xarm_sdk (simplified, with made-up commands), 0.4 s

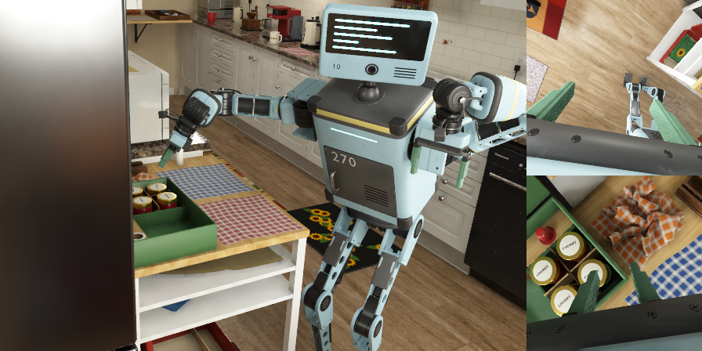R 504 -506 149, 33 -39 -86, -76 -64 0, 45. L 350 357 325, 0 0 -100, 0 -100 0, 110. Base. Camera 1654 837 848, -72 -57 -39, -64 76 6
right.set_servo_cartesian([503.6, -506.0, 149.1, -179.9, -30.3, -49.9])
right.set_gripper_position(347)
left.set_servo_cartesian([350.4, 357.1, 325.4, 179.9, 0.1, 0.1])
left.set_gripper_position(850)
base.move(0.0, 0.0, 0.0)

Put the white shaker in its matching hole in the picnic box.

right.set_servo_cartesian([417.3, -525.5, 145.4, -180.2, -30.2, -61.0])
left.set_servo_cartesian([350.5, 357.0, 325.7, 180.0, 0.0, 0.1])
